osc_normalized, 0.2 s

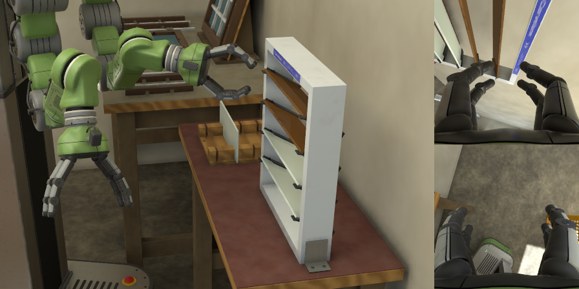R 270 -532 943, 15 -42 -89, -79 -59 15, 126, tips 18 -74 147, 18 74 147, -18 74 147, -18 -74 147. L 541 -223 1104, 98 -10 -17, 19 19 96, 42, tips 18 29 147, 18 -29 146, -18 -30 147, -18 28 147. Base. Camera 636 -1527 1557, -11 90 -43, 99 12 0

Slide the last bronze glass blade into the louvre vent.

[0.000, 0.000, 0.000, 0.000, 0.000, 0.000, -1.00, 0.000, 0.000, 0.000, 0.000, 0.000, 0.000, 0.000, 0.000, 0.000, 0.000, 0.000, 0.000, -0.012, -0.003, 0.006, 0.000, 0.000, 0.000, 0.29, 0.000, 0.000, 0.000, 0.000, 0.000, 0.000, 0.000, 0.000, 0.000, 0.000, 0.000, 0.000, 0.000, 0.000, 0.000]
